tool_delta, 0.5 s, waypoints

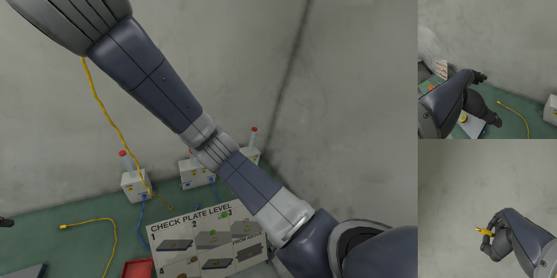R -270 -54 338, -95 -9 31, 31 0 95, 2, tips 18 34 106, 18 57 108, 6 45 62, -10 43 55, -22 42 50. L -521 352 176, -2 87 49, 90 23 -37, 96, tips 15 12 123, 21 -106 124, 4 -106 125, -13 -107 122, -28 -104 102. Base. Camera 773, 0 61 80, 100 0 0

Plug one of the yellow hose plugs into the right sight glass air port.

R500500500500500500498t500508496i502489494m500501499r500500500l500500500 L500500500t500500500i500500500m500500500 B500500500
